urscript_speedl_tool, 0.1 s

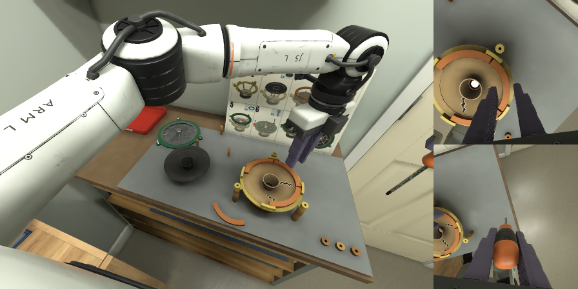R 367 184 178, 0 100 0, 72 0 -69, 29. L 210 338 282, 0 100 0, 90 0 44, 26. Base. Head 15 45. Camera 476, 0 71 71, 100 0 0

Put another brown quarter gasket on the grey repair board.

speedl(in_tool([0.000, 0.000, 0.000, 0.00, 0.00, 0.00]), a=5) # right
rq_move(217) # right
speedl(in_tool([0.000, 0.003, 0.029, 0.00, 0.00, 0.00]), a=5) # left
rq_move(203) # left
set_base([0.000, 0.000, 0.00])
set_head([0.00, 0.00])
